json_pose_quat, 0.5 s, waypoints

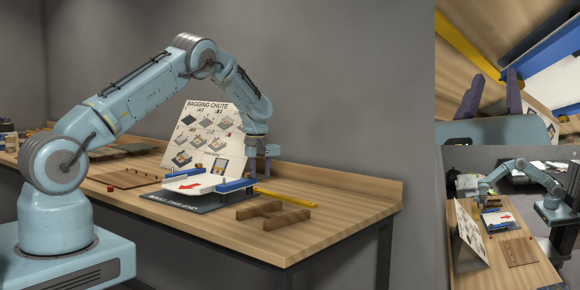R 690 -5 76, 0 0 -100, -89 46 0, 36. Base. Camera -348 -861 379, 71 69 -16, 70 -71 1
{"arm": {"position": [0.690, -0.005, 0.076], "rotation": [0.003, -0.518, 0.855, 0.001], "gripper": 0.036}, "base": [0.000, 0.000, 0.000]}

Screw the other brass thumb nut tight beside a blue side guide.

{"arm": {"position": [0.680, 0.022, 0.076], "rotation": [0.001, -0.518, 0.855, 0.002]}, "base": [0.000, 0.000, 0.001]}
